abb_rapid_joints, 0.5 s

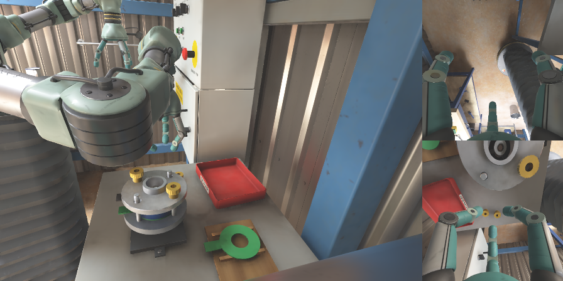R joints 76 54 -67 118 -140 131 72, 431 -271 188, 0 0 -100, -54 84 0, 42, tips 0 -29 147, 25 15 146, -25 14 147. L joints 116 46 -95 110 -109 120 -54, 438 221 328, 0 0 -100, 21 -98 0, 142, tips 0 82 147, 71 -41 147, -71 -41 147. Torso joints 378. Base. Camera 235 -782 462, 51 74 -43, 84 -54 5
T_ROB_R: MoveAbsJ [76.5,53.9,-66.8,118.0,-139.6,131.2,72.1], vmax, fine, tool0;
T_ROB_R: g_MoveTo 41.8;
T_ROB_R: Set_thumb [0.0,-28.9,146.9];
T_ROB_R: Set_index [25.2,14.8,146.3];
T_ROB_R: Set_middle [-24.6,14.5,146.9];
T_ROB_L: MoveAbsJ [116.2,45.7,-94.8,109.5,-108.9,119.6,-54.2], vmax, fine, tool0;
T_ROB_L: g_MoveTo 142.1;
T_ROB_L: Set_thumb [0.0,82.0,146.6];
T_ROB_L: Set_index [71.1,-41.0,146.5];
T_ROB_L: Set_middle [-71.1,-41.0,146.5];
Set_torso [377.6];
Set_base [0.0,0.0,0.0];

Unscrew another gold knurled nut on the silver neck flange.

T_ROB_R: MoveAbsJ [66.3,68.4,-53.2,117.0,-142.1,135.8,123.8], vmax, fine, tool0;
T_ROB_R: g_MoveTo 41.4;
T_ROB_R: Set_index [25.3,14.8,146.2];
T_ROB_R: Set_middle [-24.6,14.3,147.0];
T_ROB_L: MoveAbsJ [115.8,45.8,-94.9,109.7,-109.0,119.2,-53.8], vmax, fine, tool0;
Set_torso [381.4];
Set_base [0.1,0.0,0.0];
